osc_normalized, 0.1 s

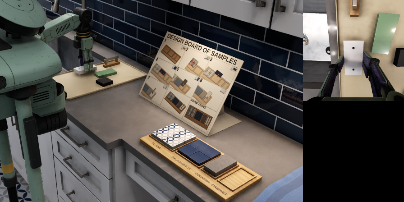R 622 415 956, 0 0 -100, 4 -100 0, 49. Base. Camera -259 -1144 1681, 57 68 -46, 77 -63 3

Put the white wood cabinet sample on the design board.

[-0.004, -0.064, 0.099, 0.000, 0.000, 0.000, 0.34, 0.000, 0.000, 0.000]
